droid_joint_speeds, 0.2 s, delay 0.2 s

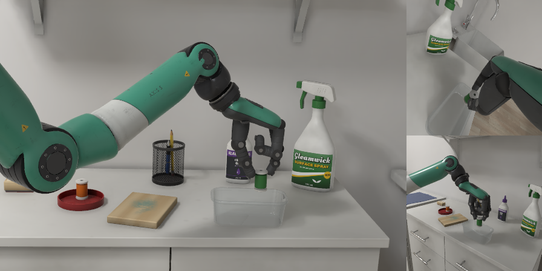R joints 47 31 84 -24 -79 33, 521 -585 974, 1 -10 -99, 11 -99 10, 11, tips 21 36 153, 23 80 154, 9 56 79. Camera -689 -360 1355, 97 -8 -25, -7 -100 4

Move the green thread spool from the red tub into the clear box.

[-0.03, -0.03, -0.10, -0.06, 0.08, 0.14, 1.00, 0.000, 0.000, 0.000, 0.000, 0.000, 0.000, 0.000, 0.000, 0.000]
